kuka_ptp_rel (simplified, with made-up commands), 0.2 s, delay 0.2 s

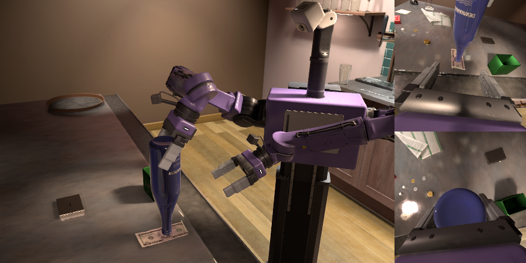R joints 139 51 56 90 47 116 45, 572 -399 251, 30 -44 -84, -82 -57 0, 87. L joints 113 2 72 98 33 34 74, 476 -249 144, 47 -76 -44, -85 -53 1, 94. Torso joints 746. Camera 1367 -70 663, -89 -25 -37, -28 96 0

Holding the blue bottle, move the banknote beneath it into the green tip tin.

R: PTP_REL {A1 -0.09, A2 -0.27, A3 0.05, A4 -0.12, A5 0.07, A6 0.04, A7 0.10}
R: GRIP(60.0)
L: PTP_REL {A1 -2.18, A2 -3.46, A3 -1.66, A4 -5.12, A5 0.59, A6 -0.61, A7 0.04}
